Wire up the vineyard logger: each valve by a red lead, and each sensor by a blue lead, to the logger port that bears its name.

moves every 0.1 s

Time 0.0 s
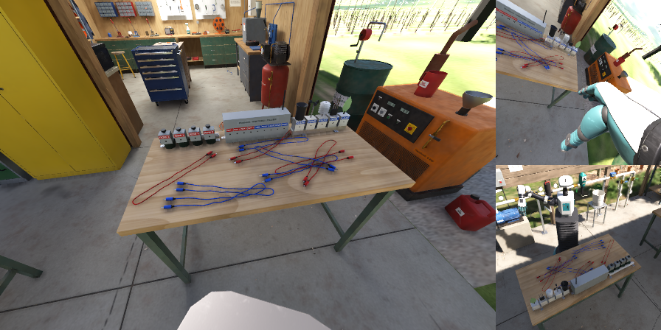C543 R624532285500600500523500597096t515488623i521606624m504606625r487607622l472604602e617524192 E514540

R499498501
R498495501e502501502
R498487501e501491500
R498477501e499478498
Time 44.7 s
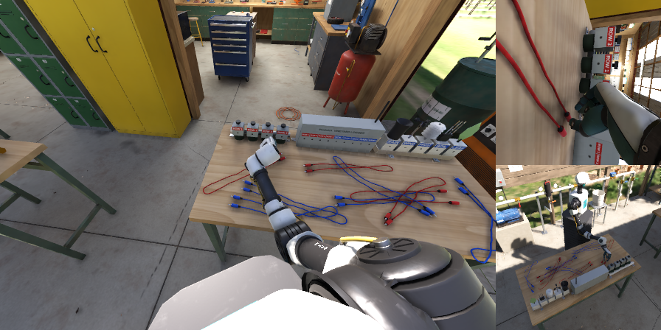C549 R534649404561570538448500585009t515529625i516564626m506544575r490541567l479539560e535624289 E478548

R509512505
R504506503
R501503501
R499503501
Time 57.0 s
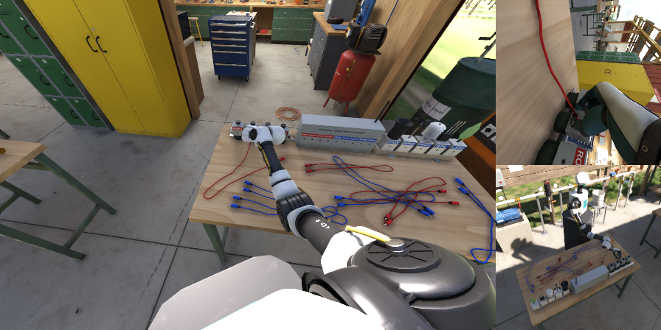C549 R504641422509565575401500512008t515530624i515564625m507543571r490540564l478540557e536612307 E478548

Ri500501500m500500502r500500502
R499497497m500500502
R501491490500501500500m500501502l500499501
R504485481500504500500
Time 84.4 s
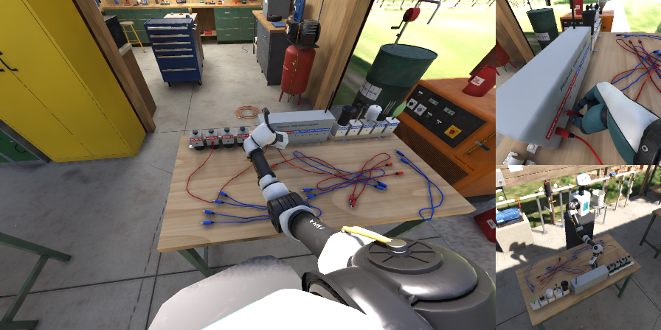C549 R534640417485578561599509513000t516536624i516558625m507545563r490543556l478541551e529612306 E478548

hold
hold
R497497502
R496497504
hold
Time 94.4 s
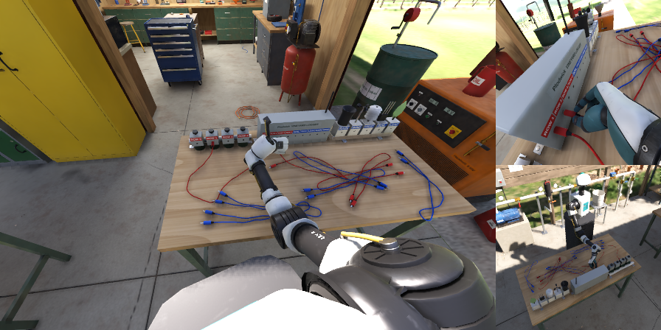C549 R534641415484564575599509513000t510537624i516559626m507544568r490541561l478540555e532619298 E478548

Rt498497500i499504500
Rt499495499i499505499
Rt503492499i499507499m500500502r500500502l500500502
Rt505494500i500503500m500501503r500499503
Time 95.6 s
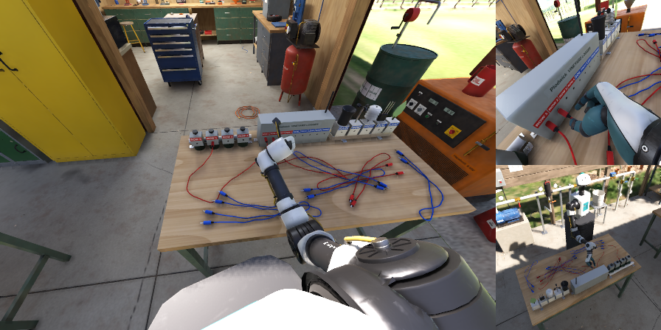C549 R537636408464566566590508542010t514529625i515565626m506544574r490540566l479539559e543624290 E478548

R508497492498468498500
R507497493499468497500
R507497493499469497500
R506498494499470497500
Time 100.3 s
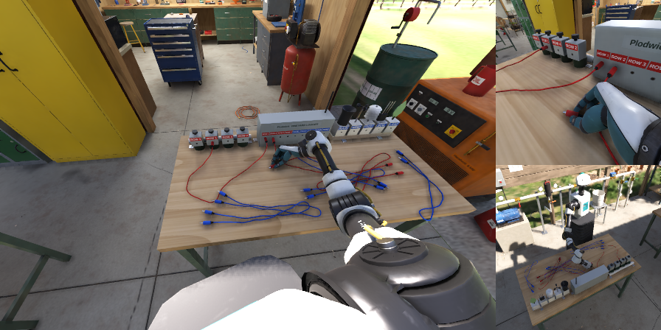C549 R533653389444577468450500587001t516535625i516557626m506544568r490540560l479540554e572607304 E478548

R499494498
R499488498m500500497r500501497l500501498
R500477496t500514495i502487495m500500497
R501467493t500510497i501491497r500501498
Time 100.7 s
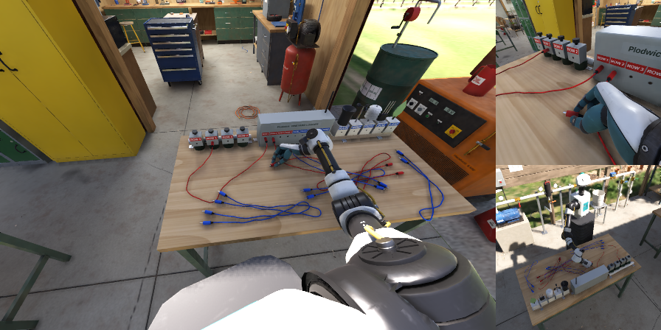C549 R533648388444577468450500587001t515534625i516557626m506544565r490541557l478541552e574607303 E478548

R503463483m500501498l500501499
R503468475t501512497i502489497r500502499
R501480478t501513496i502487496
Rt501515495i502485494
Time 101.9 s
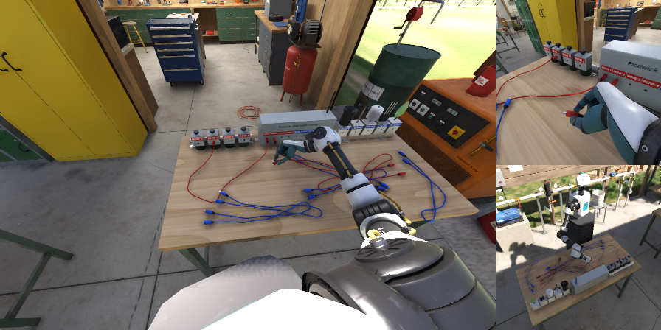C549 R534638381444576468450500587002t515534625i516558626m506545564r490543557l478541551e585605296 E478548

R498498499 B506515546
B508519559
B508520563
B507519561
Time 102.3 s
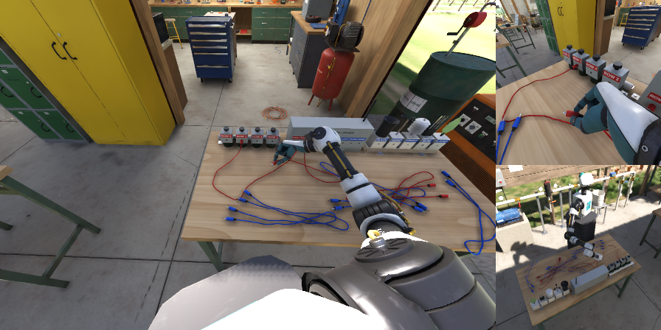C549 R534638381445577468450500587002t515534625i516558626m506545564r490543557l478541551e588605294 E478548

B506516550
B504510532
hold
hold
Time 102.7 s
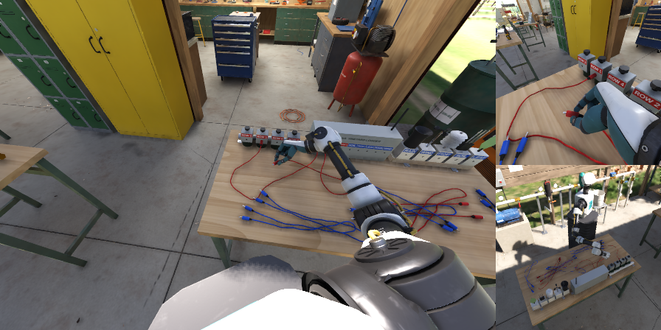C549 R535638381445577468450500587002t515534625i516558626m506545564r490543557l478541551e587604296 E478548

hold
hold
hold
hold
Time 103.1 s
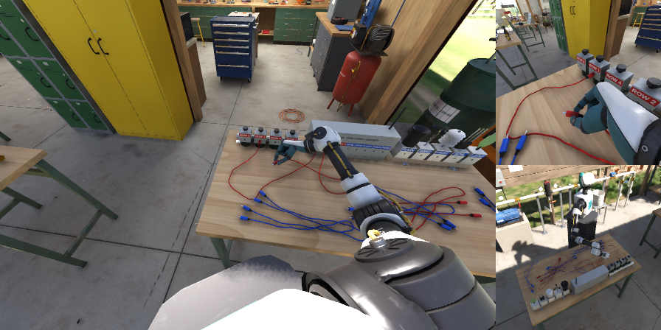C549 R534638381444577468450500587002t515534625i516558626m506545564r490543557l478541551e585604296 E478548

hold
hold
hold
R496498499500506500500
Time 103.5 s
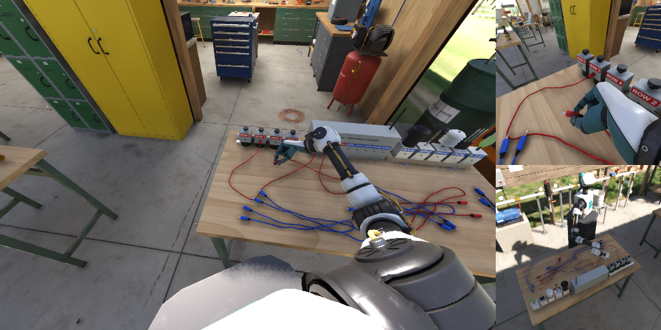C549 R534638381444577468450500587002t515534625i516558626m506545564r490543557l478541551e585604296 E478548

R491497498500512499500
R488497497499520499500
R487496496499524500500
R487497496499527500500
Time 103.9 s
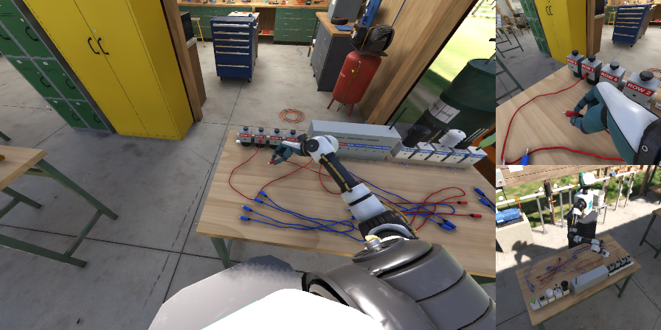C549 R530638381438577482474502597002t515534625i516558626m506545564r490543557l478541551e588607289 E478548

R487497496500528500500t501511497i502490497
R488497496499529500500
R489497497499529500500t501513496i502488496m500500499r500500499
R490497497499530500500t502514496i502486495
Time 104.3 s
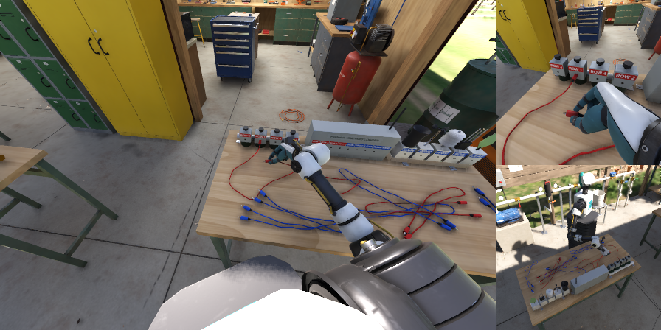C549 R526637381436577506512503599001t515535625i516558626m506545564r490543557l478541551e583616280 E478548

R491497497499531500500t502515495i502484494
R492498497499531500500t502517494i503483493
R493498498499531500500t502518494i503481493
R494499498499532500500
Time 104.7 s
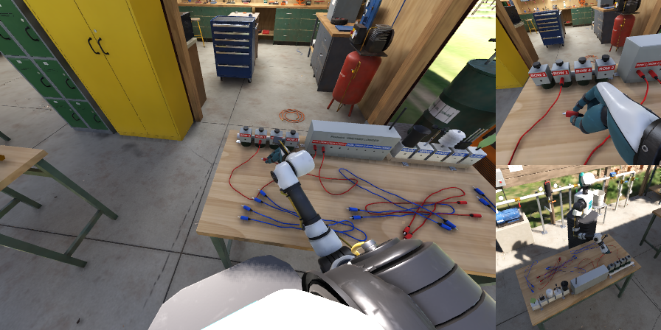C549 R524636381443576530550504586001t515535625i518557626m506545563r490543556l478541551e563627273 E478548

R495500499499533500500
R498500500498534500500
R501500501498535501500
R506500503498536501500
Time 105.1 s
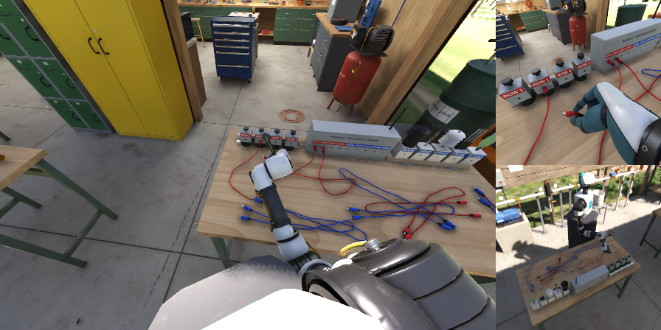C549 R525636382460576551583506556001t515535625i517557626m506545563r490543556l478541551e541631271 E478548

R511501506499536501500
R519501510499536500500
R527502513499535501500t503516495i501484494
R534503518500534501500t503514495i501486494
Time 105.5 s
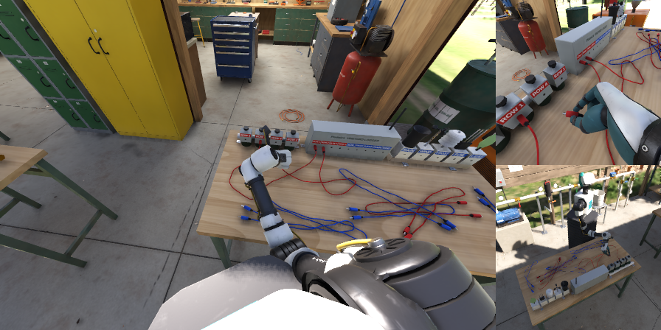C549 R534638386486577562599508513001t515535625i516557626m506545563r490543556l478541551e531628278 E478548

R540503523500531501500t503513496i501488495r500501499
R541503528500526500500t501510497i501491497
R540502530500519501500
R531501528500510501500t501511497i502489497
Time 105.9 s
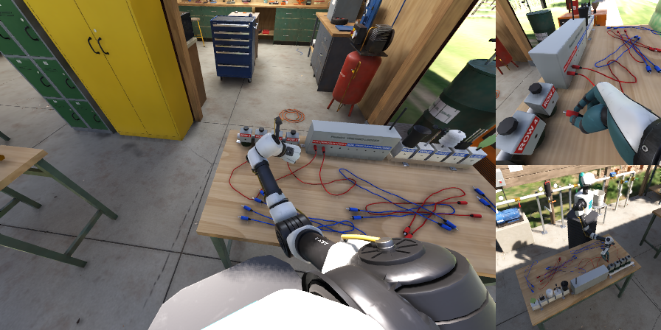C549 R550640397505577564598509481001t516535625i516558626m506545563r490543556l478542551e535622293 E478548

R523500523500504500500t501513496i502487495
R512499514t501514496i503485495
Rt500512496i502487495
Rt500509497i501491497
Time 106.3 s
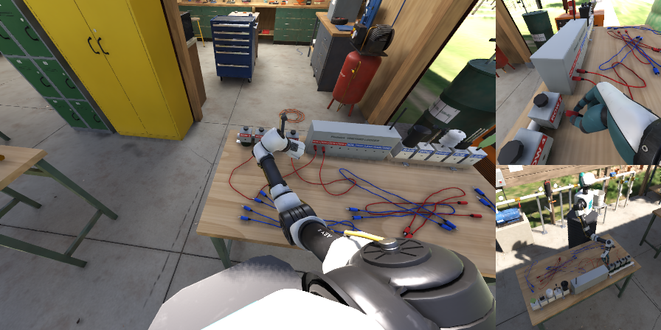C549 R554640403507577564597509479001t516535625i516558626m506545563r490543556l478542551e538618300 E478548

Rr500499500
Rm500500501r500499501
R499498499499498500500
R498498500498496500500
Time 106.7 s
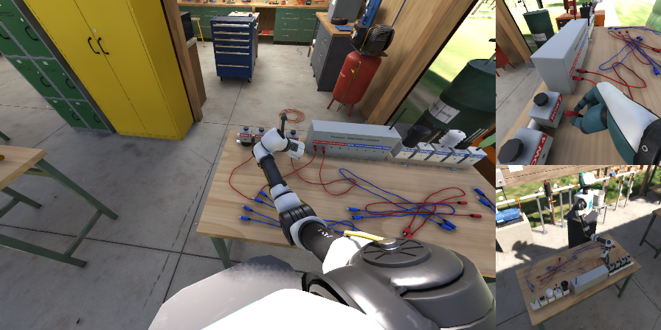C549 R554640403506577563598508481001t516535625i516558626m506545564r490542557l478541551e538618300 E478548

R498498500498495500500
R498498500
hold
hold
R498508486499500496500
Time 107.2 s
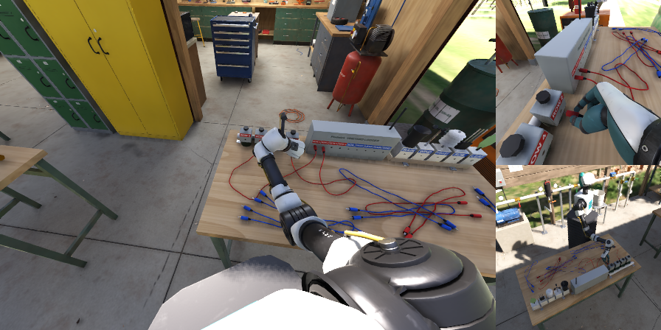C549 R554640403503578562598508484001t516535625i516558626m506545564r490542557l478541551e538618300 E478548

R496518474499500492500t500508498m500500501r500500501l501500501
R496528475499500492500
R498528488500500496500i501492498l500499502
R500525498m500500501r500500501
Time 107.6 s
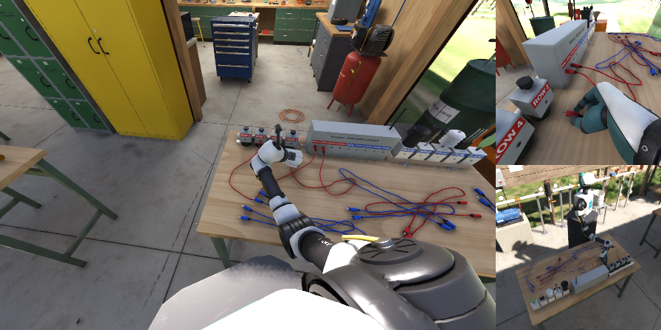C549 R553649396510578561599500484002t516534625i516558626m506545565r490542558l479541552e537622293 E478548

R500518500
R500508500t500507498m500500501
R499503498
R499503498t500508498i502491497l501500500
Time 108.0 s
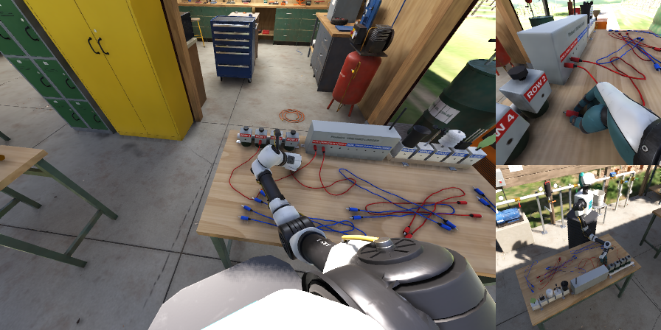C549 R553653397510578562599500484002t516535625i516558626m506545566r490542558l478540553e537623293 E478548

Rt499510497i502489496
Rt499511497m500500499r500500499l501501499
Rt499512496i502488496m500500498r500500498
Rt499513496i502487496l500501498
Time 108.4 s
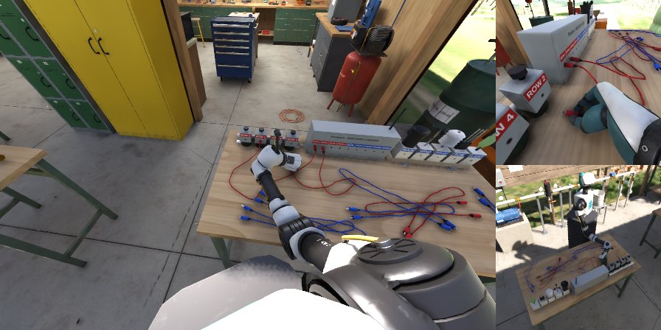C549 R553653397510578562599500484001t516535625i516558626m506545565r490542558l479541552e537623293 E478548

Rt499517494i502482493m500500498
R500502499t499518494i502481493r500501499
R500500499
R500497499
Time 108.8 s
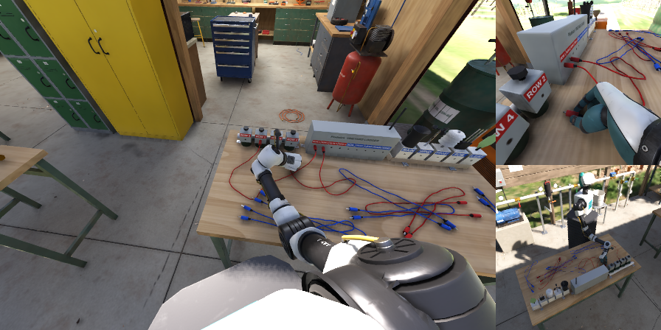C549 R553653397510578562599500484001t516535625i516557626m506545563r490543556l478542551e537623293 E478548

R499490499
R499481498
R500474502500500501500t500513496i502486495
R501474508501500503500t501509498i502490497
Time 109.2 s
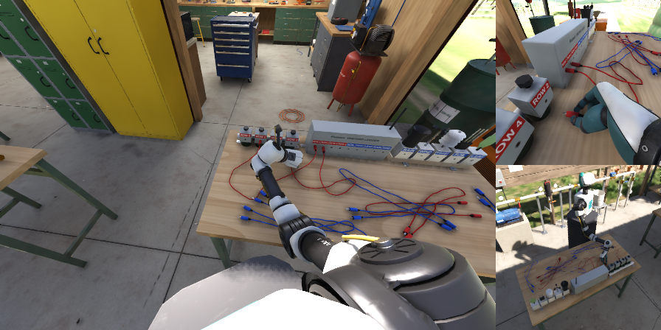C549 R553647397509579561599501484001t514535625i516558626m506545563r490543556l478542551e537622293 E478548

R501476513501500505500
R501478515501500506500t501510497
R501482512501500505500m500500501l500500501
R501489507501500503500
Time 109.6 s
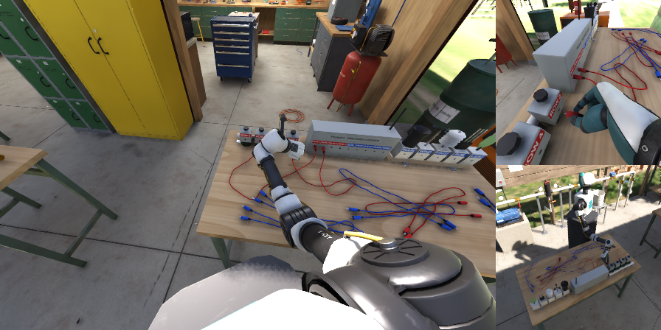C549 R554640402504578562598508484001t515535625i516558626m506545563r490543556l478542551e538619298 E478548

hold
hold
R499498498
R499498498500501500500
R499498500500504500500
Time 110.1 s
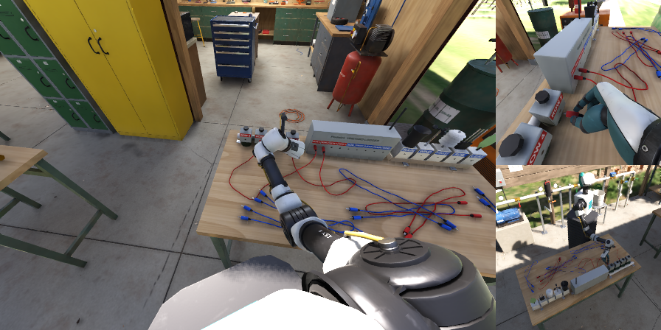C549 R554640403503578562598508484001t515535625i516558626m506545564r490543556l478542552e538618299 E478548

R500498501500507500500
R500498501500506500500
hold
hold
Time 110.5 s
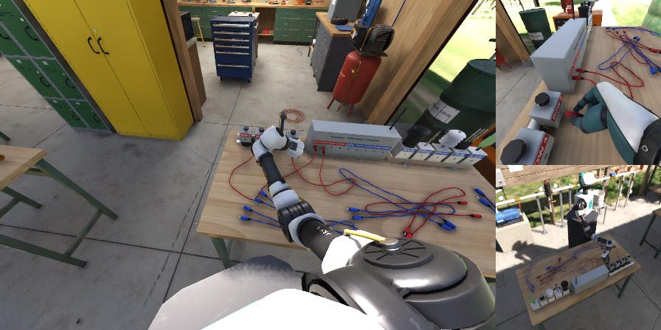C549 R554640403507578562597509477001t515535625i516558626m506545564r490543556l478542552e537617301 E478548

hold
R497508486499500495500t502509497i501491497r500499501
R496519475498500491500m500500501
R495529476
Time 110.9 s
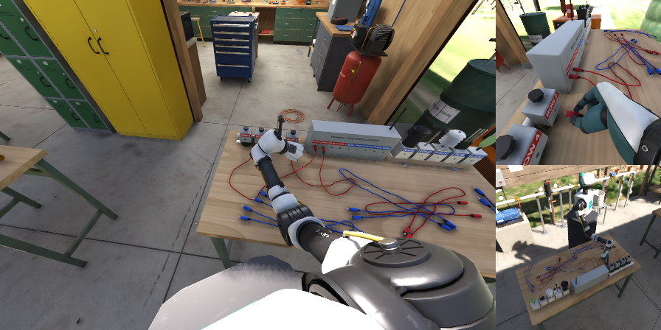C549 R553643399512579561597503477001t515535625i516558626m506545564r490543557l478542552e536619298 E478548

R498528489t501508498i501492497r500500501l501499501
R499524497500500499500m500500501
R500517499
R499508499i501493498m500499501r500499501l500500501
